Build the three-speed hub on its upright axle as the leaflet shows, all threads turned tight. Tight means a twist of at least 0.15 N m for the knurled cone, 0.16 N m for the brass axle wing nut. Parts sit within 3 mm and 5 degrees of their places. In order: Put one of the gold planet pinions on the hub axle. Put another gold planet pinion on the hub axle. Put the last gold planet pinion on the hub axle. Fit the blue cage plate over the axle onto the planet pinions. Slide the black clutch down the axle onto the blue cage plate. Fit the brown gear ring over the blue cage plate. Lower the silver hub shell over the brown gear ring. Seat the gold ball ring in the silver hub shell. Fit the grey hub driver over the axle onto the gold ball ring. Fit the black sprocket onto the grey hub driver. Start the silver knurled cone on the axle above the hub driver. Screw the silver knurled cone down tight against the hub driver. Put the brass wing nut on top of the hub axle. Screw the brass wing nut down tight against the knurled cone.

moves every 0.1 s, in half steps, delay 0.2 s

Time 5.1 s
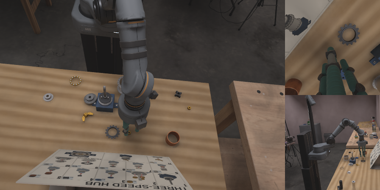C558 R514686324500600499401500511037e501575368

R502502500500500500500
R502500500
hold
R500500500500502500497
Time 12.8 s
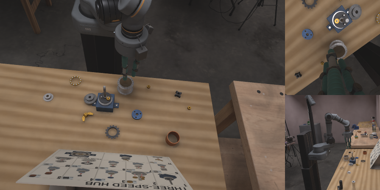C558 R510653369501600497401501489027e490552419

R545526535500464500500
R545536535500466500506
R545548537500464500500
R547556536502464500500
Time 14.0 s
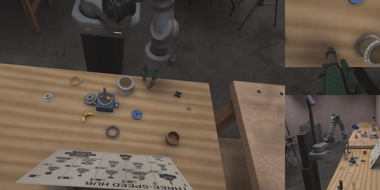C558 R534685382499600500429500429037e516559402

R500502498500500498500
hold
hold
hold
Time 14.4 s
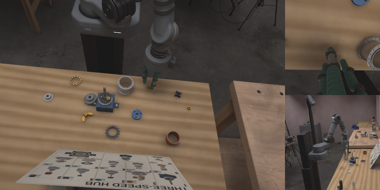C558 R535686382500600500430500429037e517559401

R498514500500492500493
R496528500500486500490
R496530498500488500500
R498522498
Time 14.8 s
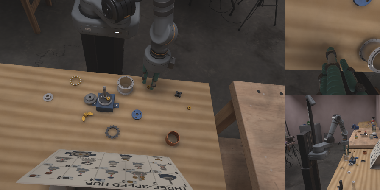C558 R534688382500600500433500426035e517560400

R500514500
R500506500500500500500
R500502500
hold
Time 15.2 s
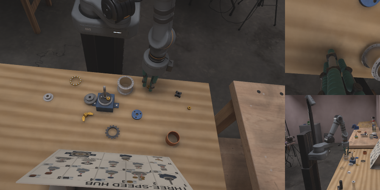C558 R534693382500600500435500424027e521563396

R500500500500500500484
hold
hold
hold
hold
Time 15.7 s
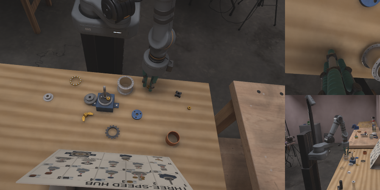C558 R534693382500600500435500424022e521563396

hold
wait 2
R500478500
R498454500500502500500
R486438495500514500500
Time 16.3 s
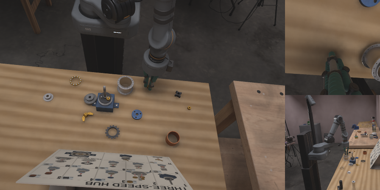C558 R534692382500600500435500424014e520562397

R473434490500526500500
R467442485500534500500
R465456483500536502500
R465462485500536502500
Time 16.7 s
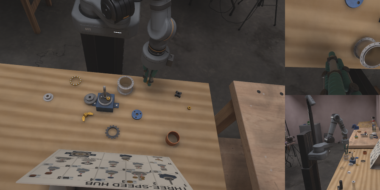C558 R530679380501600500426500432014e508555406

R465462485500536502500
R465462485500538500500
R463462483500538500500
R465464485500536502500
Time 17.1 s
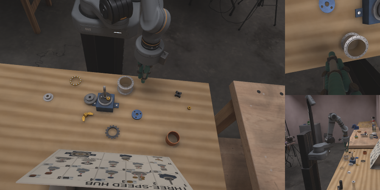C558 R523671377500600500411500455014e499553411

R465464485500536502500
R465464485500536502500
R463464485500536500500
R461466483500536500500
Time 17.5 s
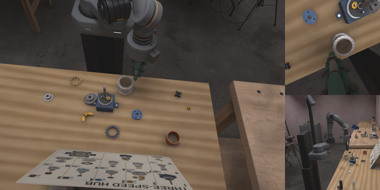C558 R515662374500600500402500481014e493552416

R461470483502536500500
R458474481502538502500
R454476480500538502500
R452480478500536502500
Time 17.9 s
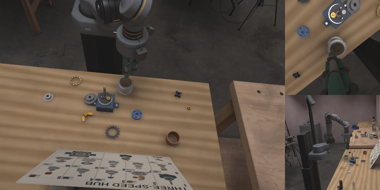C558 R507655370501600500400501508014e489552418

R450484478500536500500
R446490476500536500500
R444498476500534502500
R452516480500528502500
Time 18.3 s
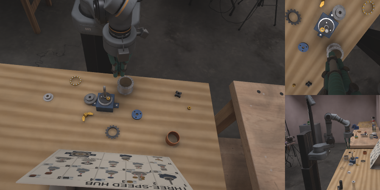C558 R496651365501600500406501535014e485552417

R466538481498522502500
R483562485
R495576488
R501568492
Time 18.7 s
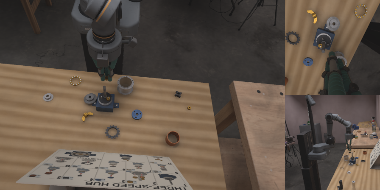C558 R487655361500600501414500551014e484552412

R504550496
R502528498
R500514500
R500504500500500498500
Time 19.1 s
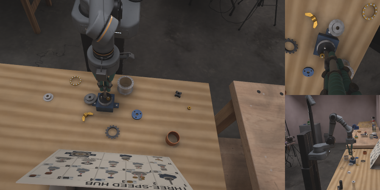C558 R487670359499600500415499552014e485554400

hold
hold
hold
R500508498
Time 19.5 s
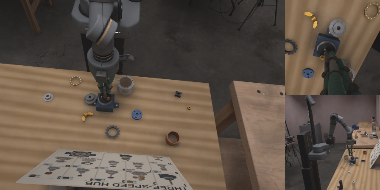C558 R487671359500600500415500552014e485554400

R500514498
R500518500
R500518500
R500516500
